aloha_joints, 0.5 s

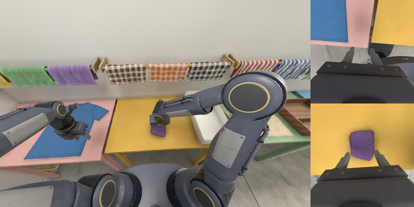R joints -32 29 1 120 -43 37 66, 388 -45 98, 24 1 -97, 1 -100 -1, 76. L joints -1 -7 -21 120 -25 61 -8, 290 360 172, -1 1 -100, 0 -100 -1, 48. Torso joints 480. Base. Head -3 49. Camera 50 -3 691, 66 -3 -75, -5 -100 0
[-0.023, -0.119, -0.365, 2.103, -0.434, 1.073, -0.146, 0.44, -0.552, 0.512, 0.018, 2.092, -0.745, 0.651, 1.147, 0.70, 0.480, 0.000, 0.000, 0.000, -0.052, 0.849]

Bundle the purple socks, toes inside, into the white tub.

[-0.023, -0.119, -0.365, 2.103, -0.435, 1.073, -0.146, 0.44, -0.800, 0.677, -0.296, 2.192, -1.192, 0.332, 1.653, 0.70, 0.480, 0.000, 0.000, 0.000, -0.054, 0.849]
